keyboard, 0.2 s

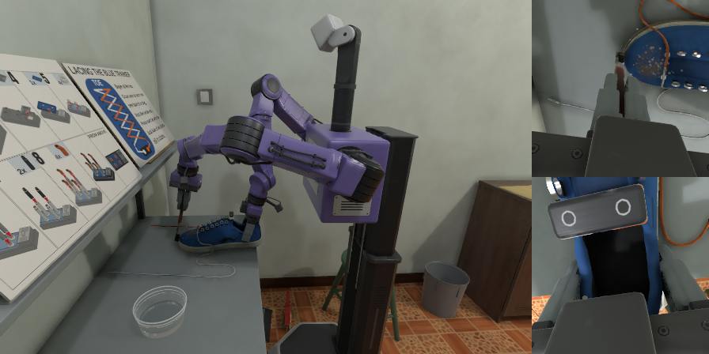R -63 524 928, -28 96 -4, -12 1 99, 73. L -280 409 901, -20 98 5, 98 20 -4, 9. Base. Camera 567, 1 31 95, 100 -2 0

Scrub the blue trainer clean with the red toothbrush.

R> x10 L> d3 s20 i7 q15 x9
